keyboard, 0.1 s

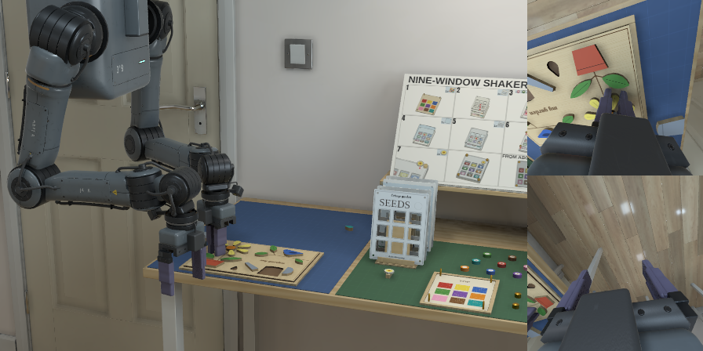R -172 656 1580, 0 100 0, -55 0 -84, 94. L -120 699 1884, 0 100 0, -69 0 73, 15. Base. Camera 720, 0 26 97, 100 0 0

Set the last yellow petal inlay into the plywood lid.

L> z15
